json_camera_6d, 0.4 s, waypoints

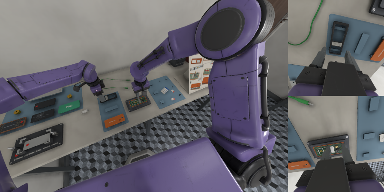R -20 -4 630, 0 58 81, 91 -33 24, 36. L -274 -2 626, 1 58 81, 41 74 -53, 62. Base. Head -17 54. Camera 1411, 0 -58 -81
{"right": {"position": [-0.020, -0.004, 0.630], "rotation": [-0.408, -0.741, 0.533, 0.913, -0.331, 0.238], "gripper": 0.036}, "left": {"position": [-0.274, -0.002, 0.626], "rotation": [0.912, -0.338, 0.235, 0.411, 0.741, -0.531], "gripper": 0.062}, "base": [0.000, 0.000, 0.000], "head": [-0.299, 0.950]}

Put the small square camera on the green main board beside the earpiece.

{"right": {"position": [0.035, -0.009, 0.636], "rotation": [-0.105, -0.807, 0.581, 0.994, -0.085, 0.061], "gripper": 0.036}, "left": {"position": [-0.274, -0.002, 0.626], "rotation": [0.911, -0.337, 0.235, 0.411, 0.741, -0.531], "gripper": 0.062}, "base": [0.000, 0.000, 0.000], "head": [-0.300, 0.950]}
